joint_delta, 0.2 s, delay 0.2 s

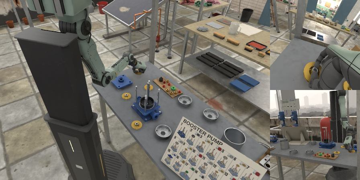R joints 10 13 77 -17 -55 52, 683 -125 49, 20 17 -97, 62 -78 0, 5, tips 22 38 128, 25 72 131, 8 53 76, -13 50 68. Torso joints 822. Base. Camera -666 -529 1049, 72 23 -65, 31 -95 0

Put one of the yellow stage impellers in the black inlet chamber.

R564412708564400390495t501513494i501486493m500501499r500501500 B500500500
